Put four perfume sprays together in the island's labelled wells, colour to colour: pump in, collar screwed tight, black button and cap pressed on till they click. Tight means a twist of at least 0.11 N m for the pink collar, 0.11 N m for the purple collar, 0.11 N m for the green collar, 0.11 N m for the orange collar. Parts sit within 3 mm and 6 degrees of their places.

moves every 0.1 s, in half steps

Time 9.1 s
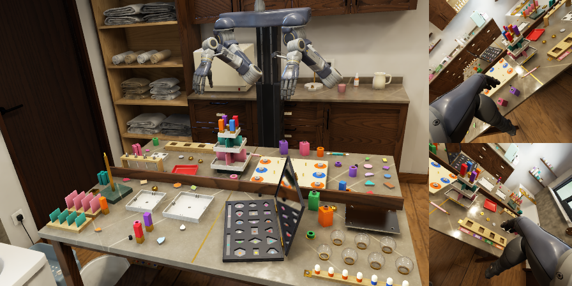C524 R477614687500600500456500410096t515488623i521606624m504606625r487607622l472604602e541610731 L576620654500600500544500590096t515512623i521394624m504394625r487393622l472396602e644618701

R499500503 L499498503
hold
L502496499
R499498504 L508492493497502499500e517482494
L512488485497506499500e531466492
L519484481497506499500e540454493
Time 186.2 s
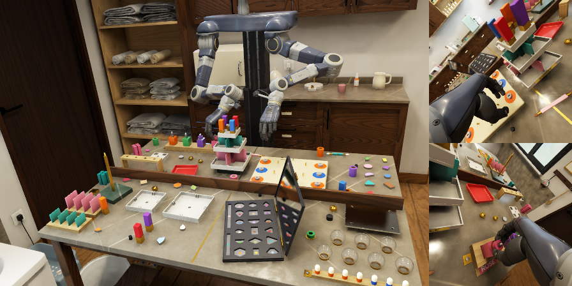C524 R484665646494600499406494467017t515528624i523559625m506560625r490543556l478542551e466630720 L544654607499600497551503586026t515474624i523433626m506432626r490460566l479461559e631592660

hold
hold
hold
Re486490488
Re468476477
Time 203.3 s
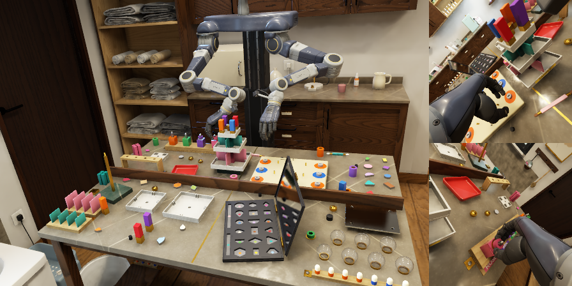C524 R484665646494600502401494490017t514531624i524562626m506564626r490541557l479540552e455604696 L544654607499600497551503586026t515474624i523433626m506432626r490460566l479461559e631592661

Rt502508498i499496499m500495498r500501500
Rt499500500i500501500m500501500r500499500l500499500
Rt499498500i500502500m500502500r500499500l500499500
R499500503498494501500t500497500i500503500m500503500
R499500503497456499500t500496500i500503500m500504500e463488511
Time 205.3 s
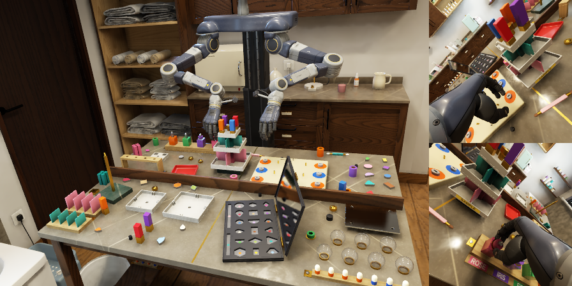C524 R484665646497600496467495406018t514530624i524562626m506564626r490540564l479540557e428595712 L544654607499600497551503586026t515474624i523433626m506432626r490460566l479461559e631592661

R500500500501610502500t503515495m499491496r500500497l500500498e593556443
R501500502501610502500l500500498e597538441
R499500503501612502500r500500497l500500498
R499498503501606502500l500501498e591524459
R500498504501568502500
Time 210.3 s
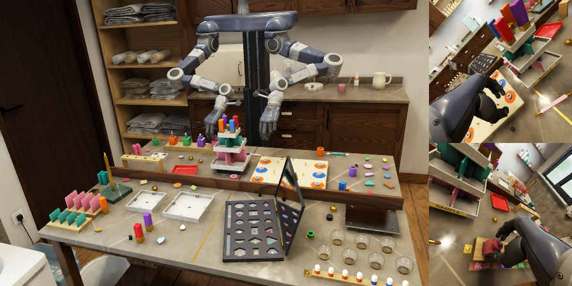C524 R484666646495600497442494419032t514523624i524570626m507571626r491539560l478541553e438601706 L544654607499600497551503586026t515474624i523433626m506432626r490460566l479461559e631592661

R502498504499392498500t501506500i500494499m500494499r499500507l501498507
R500498504499394498500t501505500e426420545
R499498503499400498500t500505500i500494500
R498496501499436498500t500504500i500496500m500495500
R497496499499476498500t500499500i500501500m500498500
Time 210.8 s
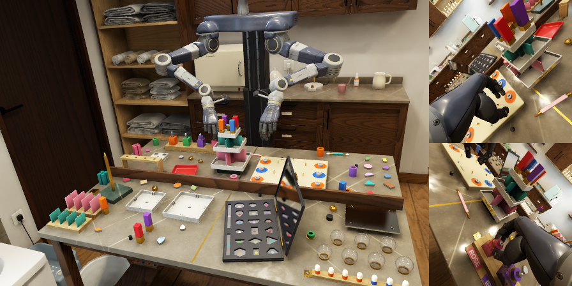C524 R484666646499600494517494402020t515528625i524564626m507564625r490540566l479539560e421582715 L544654607499600497551503586026t515474624i523433626m506432626r490460566l479461559e631592661

Rt500505499i499498499m500498499l500500499
R500500500500506500500t501512497i499495499m500496498r500500497l500500498
R500500500500540500500t501515496i499494499m499495498l501500497e516542496
R503498501500580500500t501513496i499494498m499494497r500500497e539576484
R503498501500602500500t501515495i499491497m499491496r500500497l501501497e562586467
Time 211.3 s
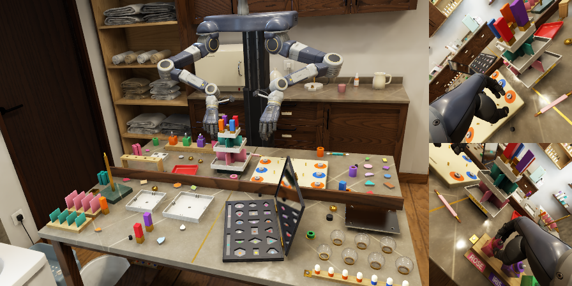C524 R484666646497600495479495402018t515531624i523563625m506564625r490540563l479539557e424590714 L544654607499600497551503586026t515474624i523433626m506432626r490460566l479461559e631592661

R500498500498610501500r500500497e580578453
R500498500499612503500m500491497l500500498
R500498500501612502500r500500497l500500498e600552449
R499500503501610502500
R499500503501606502500e593524458
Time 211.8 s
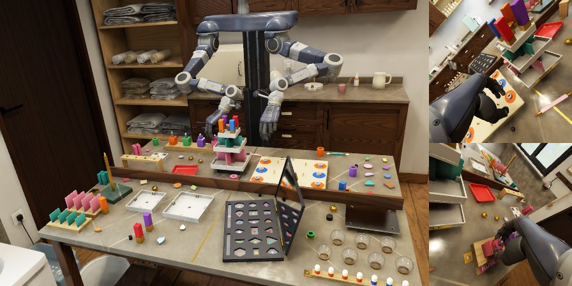C524 R484665646494600499409494459017t514531624i524562625m506564625r490540559l479540554e448607702 L544654607499600497551503586026t515474624i523433626m506432626r490460566l479461559e631592661

R500500504501574502500t503515496r500501498l500501498
R500498504
hold
hold
Rr500501499l500501499
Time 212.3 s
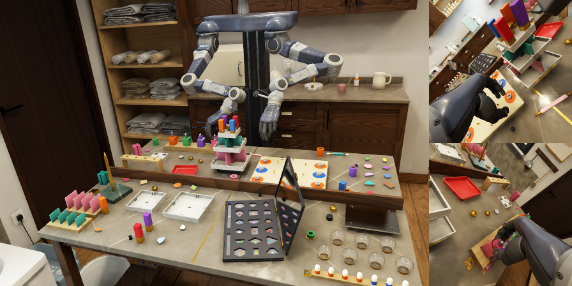C524 R484666646494600502401494490017t515531624i524562625m506563625r490540557l478541552e456608699 L544654607499600497551503586026t515474624i523433626m506432626r490460566l479461559e631592661

hold
Rt502513496i499493498m500493497
Rt501505499i499497499m500497499
Rt500499500i500501500m500501500r500499501l500499501
Rt500498500i500502500m500502500
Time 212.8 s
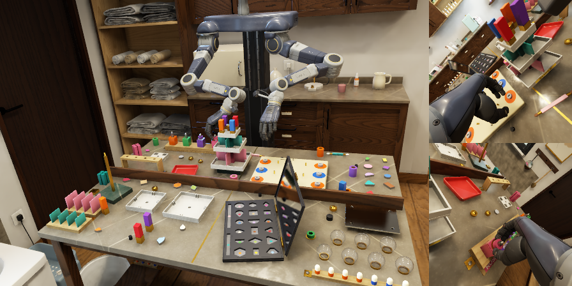C524 R484666646494600502401494490020t515529624i524564625m506564625r490541557l478541551e456608699 L544654607499600497551503586026t515474624i523433626m506432626r490460566l479461559e631592661

R499498503499498498500t500497500i500503500m500504500
R499498503499464498500t500496500i500504500m500504500
R499500503498420501500t500496500i500505500m500505500r500500503l501499502e435484526
R500500504498398501500r500499504l501499504
R500498504500392500500t500498500l500499503e406460544
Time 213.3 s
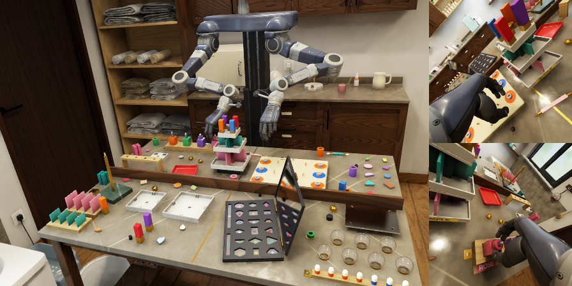C524 R484666646494600498424494436030t515524624i524569625m506570625r491540560l479540555e444605704 L544654607499600497551503586026t515474624i523433626m506432626r490460566l479461559e631592661

R500498504500392500500r499501504l501498503e405446547
R500498504499392498500t500502500i500498500m500497500r499501505l500499505
R500500504501392497500t500505500i500496500m500495500e419424550
R499498503499396498500t500504500i500496500m500495500r500500503e439408530
R499496503499428498500t500504500i500496500m500495500
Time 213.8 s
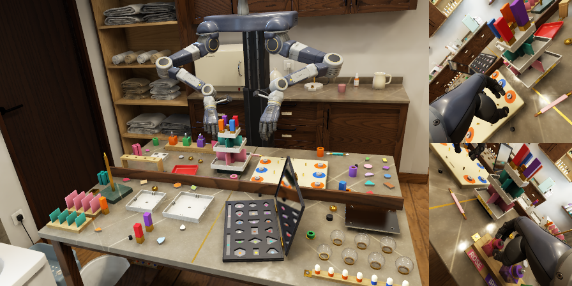C524 R484666647498600494511494401023t515528624i524566625m506566625r490540566l478539560e422587715 L544654607499600497551503586026t515474624i523433626m506432626r490460566l479461559e631592661

R498496501499470498500t500503500i500496500m500495500
Rt500503500i500496500m500495500
R500498500500502500500t500499500i500495500m500499500
R500498500500534500500t500501500i499500500m500498499
R500500500500574500500t501508498i499498499m500496498r500500499l501501499e535576490
